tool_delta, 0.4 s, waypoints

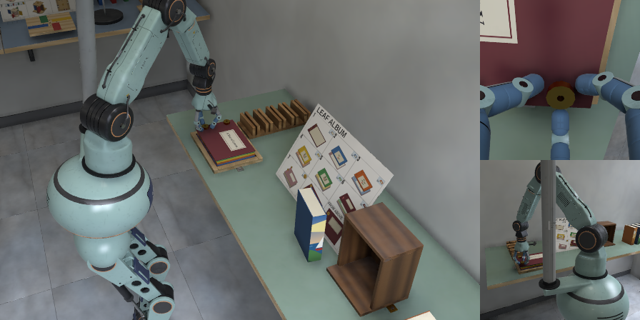R -137 1136 1708, 0 100 0, -100 0 7, 34, tips 0 -25 147, 22 12 146, -21 13 146. Base. Camera 1198, 0 61 79, 100 0 0

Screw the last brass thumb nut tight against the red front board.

R500500502501500394499t500500500i499500500m500501500 B500500500
